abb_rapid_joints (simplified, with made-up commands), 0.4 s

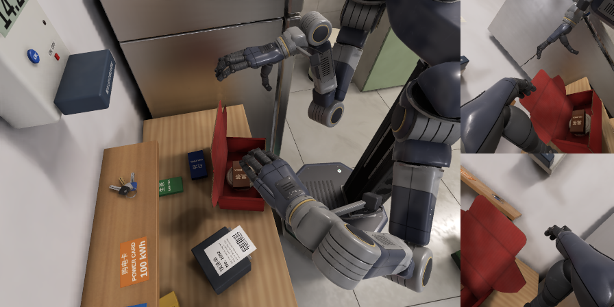R joints -57 37 24 132 -27 -94 -7, 445 -22 265, 48 12 -87, 84 22 50, 96, tips 15 -36 106, 21 130 107, 4 131 108, -13 130 104, -31 126 83. L joints 75 54 -38 100 111 -98 -43, 404 287 265, 22 -45 -86, -39 77 -50, 96, tips 16 16 121, 21 -109 122, 4 -110 123, -13 -110 120, -28 -106 101. Torso joints 493. Base. Camera 462 566 768, 4 -58 -81, -100 2 -7
T_ROB_R: MoveAbsJ [-57.5,36.7,24.2,131.7,-26.5,-94.1,-7.0], v10, fine, tool0;
T_ROB_R: g_MoveTo 96.0;
T_ROB_R: Set_thumb [15.0,-36.1,105.8];
T_ROB_R: Set_index [21.2,129.8,106.9];
T_ROB_R: Set_middle [3.8,130.6,107.9];
T_ROB_R: Set_ring [-12.7,130.4,104.2];
T_ROB_R: Set_little [-30.9,125.5,82.7];
T_ROB_L: MoveAbsJ [75.0,53.5,-37.6,99.6,110.8,-98.1,-42.6], v10, fine, tool0;
T_ROB_L: g_MoveTo 96.0;
T_ROB_L: Set_thumb [15.5,15.9,120.6];
T_ROB_L: Set_index [21.3,-109.2,122.0];
T_ROB_L: Set_middle [3.8,-109.7,123.5];
T_ROB_L: Set_ring [-12.6,-110.5,119.7];
T_ROB_L: Set_little [-27.8,-106.4,100.8];
Set_torso [493.4];
Set_base [0.0,0.0,0.0];

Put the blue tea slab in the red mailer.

T_ROB_R: MoveAbsJ [-57.5,36.6,24.3,132.6,-26.4,-94.5,-7.2], v80, fine, tool0;
T_ROB_R: Set_thumb [15.1,-36.3,106.6];
T_ROB_R: Set_index [21.1,130.1,107.6];
T_ROB_R: Set_middle [3.9,130.7,107.8];
T_ROB_R: Set_ring [-12.6,130.4,104.1];
T_ROB_R: Set_little [-30.0,124.9,83.3];
T_ROB_L: MoveAbsJ [75.2,53.4,-37.5,100.6,110.9,-98.0,-41.9], v80, fine, tool0;
T_ROB_L: Set_thumb [15.6,16.1,120.6];
T_ROB_L: Set_index [20.7,-109.5,122.0];
T_ROB_L: Set_little [-28.7,-109.2,98.5];
Set_base [18.5,17.7,1.7];
